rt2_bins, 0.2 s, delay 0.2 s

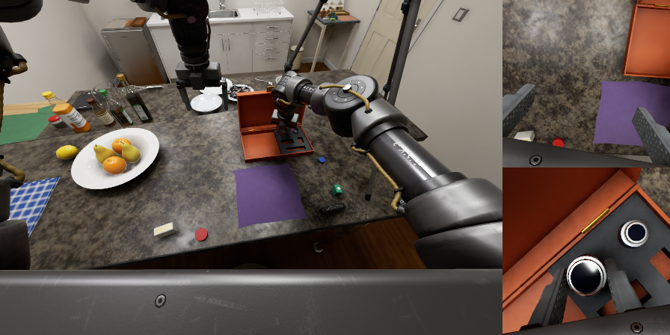R 752 -158 49, 35 -13 -93, -34 -94 0, 40. L 600 140 282, 0 0 -100, 0 -100 0, 110. Base. Head 0 54. Camera 123 0 602, 59 0 -81, 0 -100 0

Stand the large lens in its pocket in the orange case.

0 128 128 127 128 128 128 252 128 128 128 128 128 128 0 128 128 128 128 128
